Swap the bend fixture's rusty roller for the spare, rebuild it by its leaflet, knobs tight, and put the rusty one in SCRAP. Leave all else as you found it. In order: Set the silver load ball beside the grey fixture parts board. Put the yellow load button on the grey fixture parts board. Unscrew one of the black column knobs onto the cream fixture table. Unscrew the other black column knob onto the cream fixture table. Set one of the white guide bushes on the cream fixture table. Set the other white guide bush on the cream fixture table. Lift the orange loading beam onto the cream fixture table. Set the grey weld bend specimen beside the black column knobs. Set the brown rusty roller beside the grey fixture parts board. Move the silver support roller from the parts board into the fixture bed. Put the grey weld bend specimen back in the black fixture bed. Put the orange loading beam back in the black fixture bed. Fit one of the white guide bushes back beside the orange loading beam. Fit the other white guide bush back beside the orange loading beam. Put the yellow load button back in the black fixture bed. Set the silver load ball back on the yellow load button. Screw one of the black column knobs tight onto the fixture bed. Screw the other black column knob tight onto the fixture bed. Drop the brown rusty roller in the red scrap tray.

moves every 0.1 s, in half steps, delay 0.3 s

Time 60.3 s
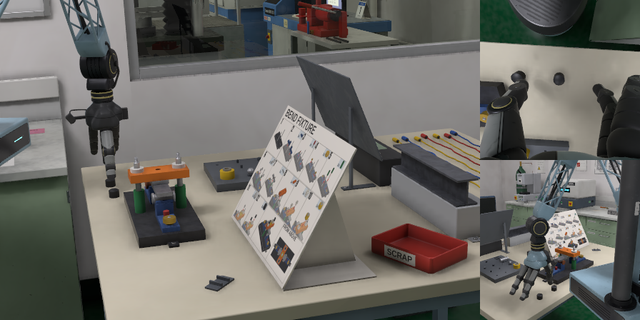C516 R403642761501600500474500597140t500419680i530621660m500582681r470624657e382473705

R502488496t500504500m500496500
R504472492t500508500m500492500
R507460483t500510500m500490500
R509456474t500510499m500490499
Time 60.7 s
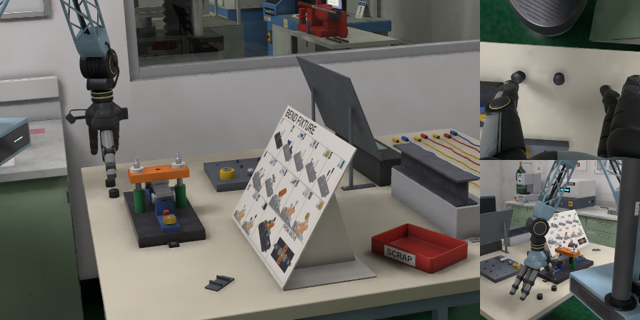C516 R403642761501600500474500597152t500408676i530621660m500590678r470624657e382473705

R513458466t500509499m500490499
R515462462t500507500m500490500
R518466460t500506500m500489500
R517466459t500506500m500489500
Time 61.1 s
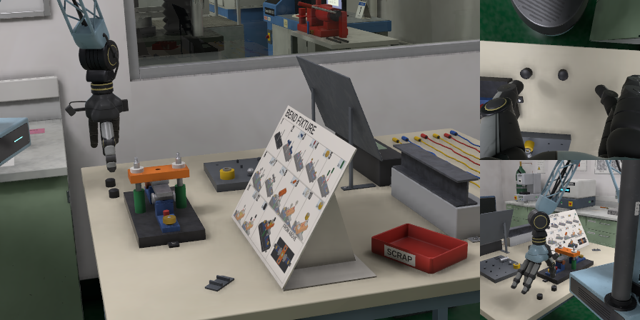C516 R404634757501600500474501597137t500418677i530621661m500579678r470624657e376469699

R519468457t500507499m500488500
R518470456t500508499m500489500
R519472455500502500500t500508499m500488500
R518472453t500508500m500488500
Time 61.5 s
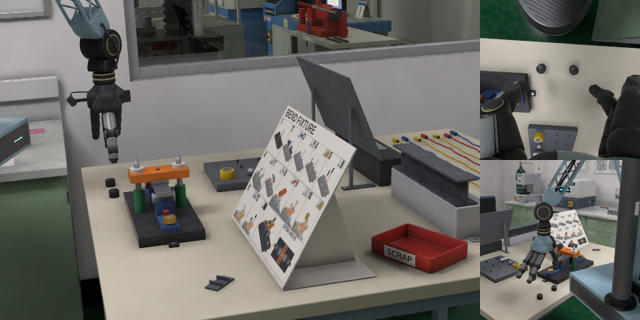C516 R408627749501600500474500597116t500426676i530621661m500566678r470624657e367466692

R518474453t500508500m500488496
R519476455t500509500m500488491
R519478455t500510500m500489487
R520478452t500510500m500490486
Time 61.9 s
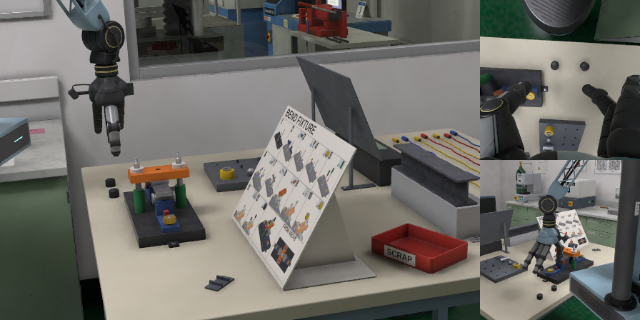C516 R412621739501600500475500597094t500435676i530621661m500552678r470624657e358463687

R522478451t500510500m500490491e477496482
R520478452t500510495m500496495
R520482452t500511490m500497498
R520482452t500511485m500498499
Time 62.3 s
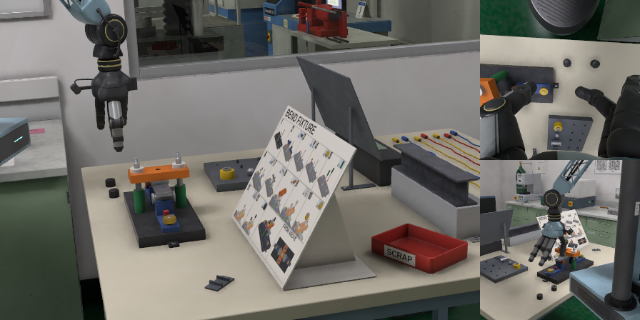C516 R416616730501600500475500597069t500445676i530621661m500537665r470624657e352461684

R522484451t500511486
R520484449t500509491m500499500
R520486449t500501502i500503497m500496499r500499501
R520488449t500494505i500504496m500499500r500501500
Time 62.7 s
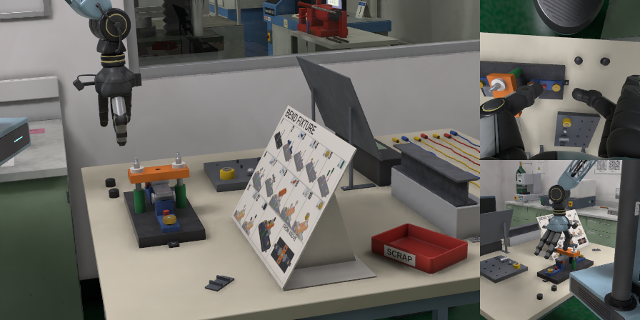C516 R420612720501600500475500597049t500459667i530621661m500531660r470624657e348461681

R522490448t500497500m500501500
R522494448t500503496m500502500
R520496449
R520500449t500505498
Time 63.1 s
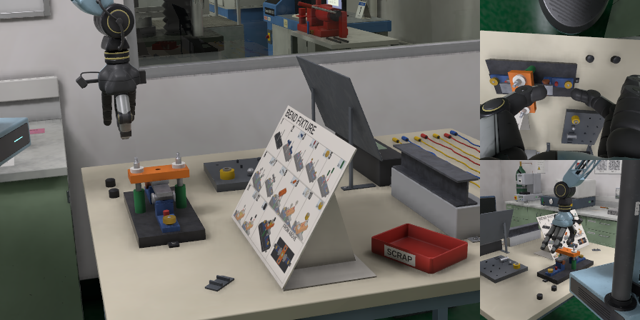C516 R425609709501600500475500597041t500464662i530620661m500528660r470625657e346461678

R520504449t500501500i500503497m500495499r500499501
R520512449t500502500i500505496m500500501r500501499
R519522455
R517532461m500502501r500501499
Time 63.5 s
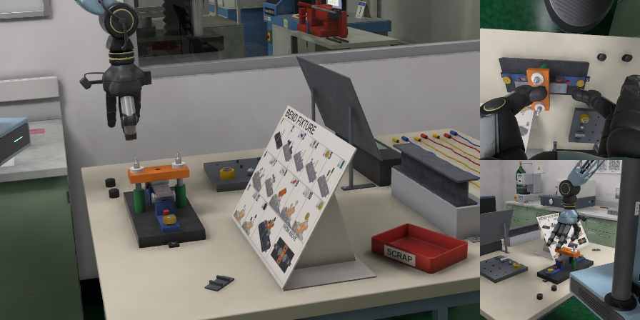C516 R429608698500600500475500597041t500466658i530620661m500530660r470624658e346462673

R510536473i500504496
R506536484
R504526495r500502498
Ri500504496
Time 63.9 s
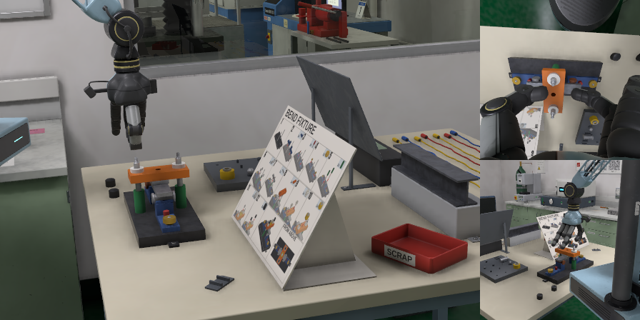C516 R433612688500600500475500597039t500467658i530622659m500530660r470624658e351465665

Ri500503497
hold
hold
R499510498
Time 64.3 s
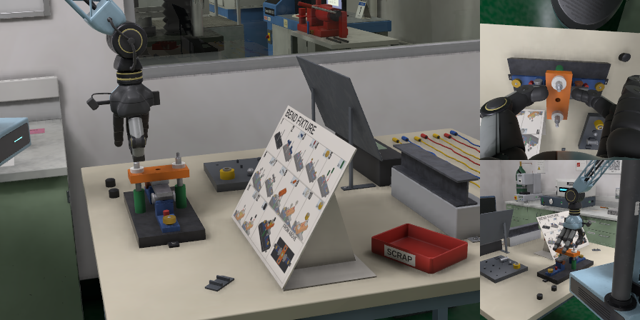C516 R434617686500600500475500597039t500468658i530622660m500530660r470623659e355468662

R497520500i500503497
R500528500
R500530500t500501500i500504496m500499500r500502498
R499528498t500505500m500495500
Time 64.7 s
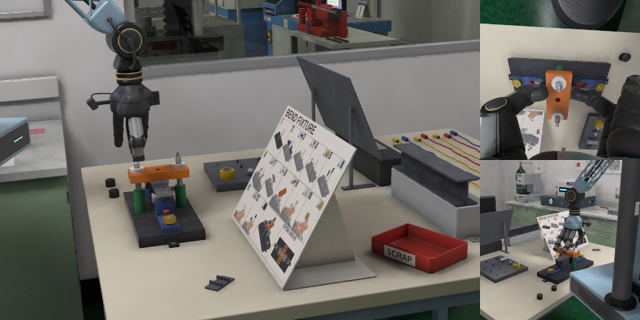C516 R434618686501600499475501597039t500468658i530621661m500530660r470623659e355468662

R500522500
R500512500t500505500m500495500
Rm500495500
Rt500498500m500495500
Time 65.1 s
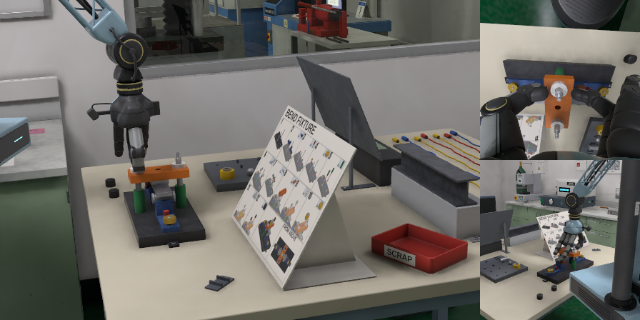C516 R434624686500600500475501597037t500469658i530620661m500529660r470622659e360470660

Rt500499499m500498499
Rt500502498i500503498m500495497r500501499
Rt500506497i500499501m500491495r500497503
Rt500507497i500494504m500489495r500493506
Rt500508497i500491507m500488495r500491507
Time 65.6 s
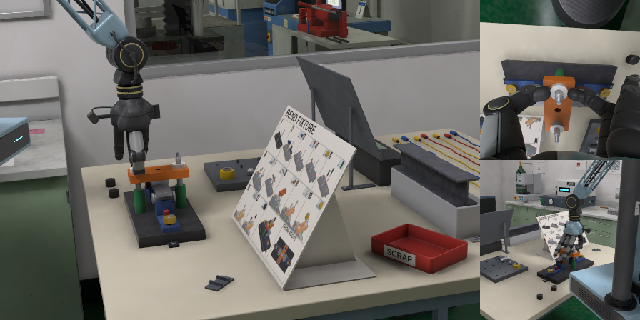C516 R434625686501600499475501597029t500471658i530620661m500523660r470622660e361471660

Ri500492506r500491506
R500494500i500492505r500493505
R500484500i500492505r500494504e488496496
R500472500t500508497i500492505r500492505
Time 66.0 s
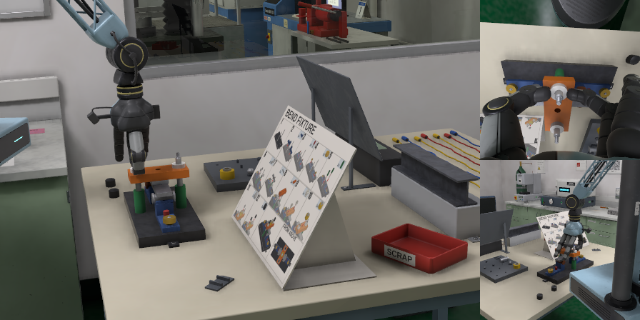C516 R434626686501600499475501597026t500473657i530615665m500522659r470616665e361471660

R499462498i500492505m500488495r500494503
R500448500
R500436500t500508497r500496502
R503434505r500494503
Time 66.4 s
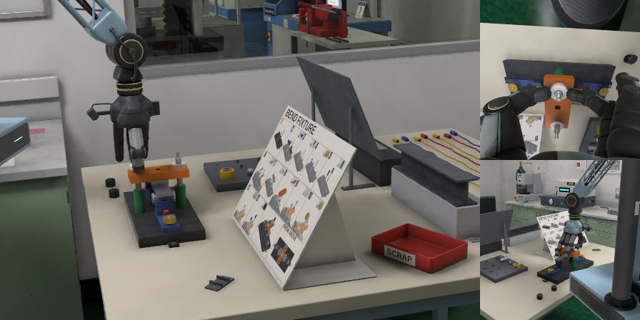C516 R434623686501600499475501597024t500473657i530606671m500521659r470607671e358470660

R508444511500498500500
R529470534500494500500
R549498559501490502500r500497501
R561522572501488502500
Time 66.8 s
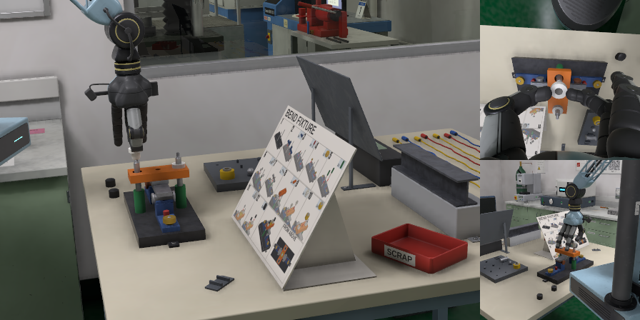C516 R434610687501600499475501597023t500474658i530600674m500520659r470601674e349465665

R560534575500486500500
R557540575500486500500
R560548575500488500500
R562556574499488498500
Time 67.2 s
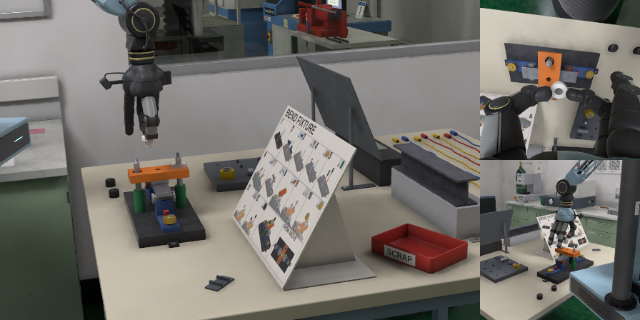C516 R443608697500600500469500595023t500474658i530600675m500520659r470596676e357467665

R560568575500486497500e605562510
R561582577500486497500
R557596570502488499500
R548604562500490497500
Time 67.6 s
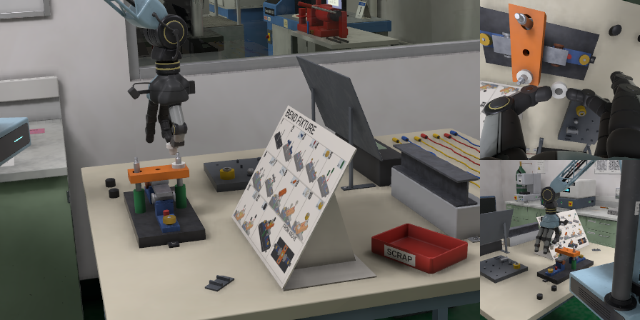C516 R455618712500600499460501592023t500474658i530600675m500520659r470595676e378477665

R530596540500492497500
R515580518t500507497m500490496r500499500
R506556505t500503498m500495498
R502538499t500499500m500499500r500501500
